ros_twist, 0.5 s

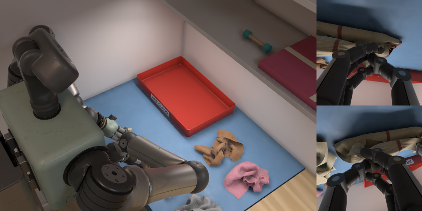R 378 121 87, 56 26 -79, -8 96 27, 0, tips 0 -5 143, 23 -5 143, 0 11 149, -23 -7 143. L 392 261 76, 58 -6 -81, 1 100 -7, 0, tips 0 6 144, 23 5 143, 0 -10 149, -23 7 143. Base. Camera -90 -664 1349, 41 55 -73, 81 -59 1

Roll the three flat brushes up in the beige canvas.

right_twist: {linear: {x: -0.036, y: -0.005, z: -0.040}, angular: {x: -0.04, y: -0.21, z: -0.05}}
right_gripper: {position: 0.000}
right_thumb: {thumb_x: 0.000, thumb_y: 0.000, thumb_z: 0.000}
right_index: {index_x: 0.000, index_y: 0.000, index_z: 0.000}
right_middle: {middle_x: 0.000, middle_y: 0.000, middle_z: 0.000}
right_ring: {ring_x: 0.000, ring_y: 0.000, ring_z: 0.000}
left_twist: {linear: {x: -0.031, y: 0.001, z: -0.028}, angular: {x: 0.03, y: -0.20, z: 0.01}}
left_gripper: {position: 0.000}
left_thumb: {thumb_x: 0.000, thumb_y: 0.000, thumb_z: 0.000}
left_index: {index_x: 0.000, index_y: 0.000, index_z: 0.000}
left_middle: {middle_x: 0.000, middle_y: 0.000, middle_z: 0.000}
left_ring: {ring_x: 0.000, ring_y: 0.000, ring_z: 0.000}
cmd_vel: {linear: {x: 0.000, y: 0.000}, angular: {z: 0.000}}
